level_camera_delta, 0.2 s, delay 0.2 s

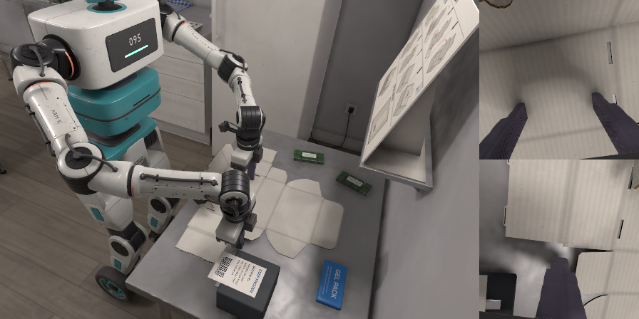R 34 720 515, 8 98 18, 39 -20 90, 0. L 53 726 741, 1 100 0, 42 0 91, 90. Base. Camera 741, 3 64 77, 100 -5 0

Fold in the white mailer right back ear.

R519486529520499491500 L498512502500500501501 B500500500
